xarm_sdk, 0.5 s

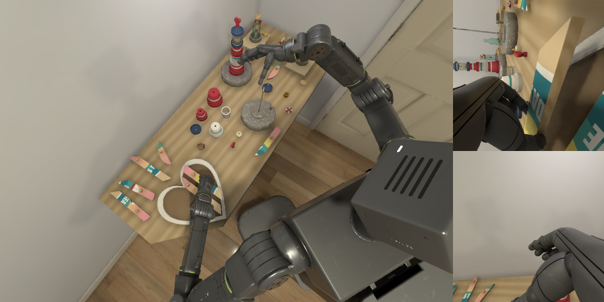R 555 -16 1268, -12 77 -62, 97 21 7, 81, tips 13 -10 103, 18 89 104, 3 90 105, -11 90 102, -24 88 86. L 397 283 887, 57 29 -77, -47 88 -2, 17, tips 13 -19 104, 13 -60 105, 6 -38 53, -8 -36 47, -18 -35 43. Base. Camera 167 244 1792, 32 -13 -94, -44 -90 -3
right.set_servo_cartesian([555.4, -15.8, 1268.4, 173.3, -51.1, 107.4])
right.set_gripper_position(850)
right.move_thumb(12.5, -10.4, 103.3)
right.move_index(17.7, 89.0, 104.3)
right.move_middle(3.3, 89.6, 105.3)
right.move_ring(-10.6, 89.9, 102.2)
right.move_little(-23.6, 87.9, 85.8)
left.set_servo_cartesian([397.1, 282.5, 887.0, -178.7, 39.6, -151.2])
left.set_gripper_position(179)
left.move_thumb(12.7, -18.9, 104.3)
left.move_index(12.9, -59.6, 105.2)
left.move_middle(5.7, -37.6, 52.8)
left.move_ring(-8.3, -35.7, 47.4)
left.move_little(-18.3, -34.8, 42.6)
base.move(0.0, 0.0, 0.0)

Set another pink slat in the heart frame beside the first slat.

right.set_servo_cartesian([555.5, -15.8, 1268.5, 173.3, -51.2, 107.4])
left.set_servo_cartesian([396.1, 281.0, 872.9, -178.8, 39.5, -151.3])
left.set_gripper_position(20)
left.move_thumb(14.4, -35.1, 100.5)
left.move_index(14.7, -44.1, 101.3)
left.move_middle(5.7, -37.1, 53.5)
left.move_ring(-8.4, -34.9, 48.1)
left.move_little(-17.8, -34.4, 42.9)
base.move(0.1, -0.2, 0.0)
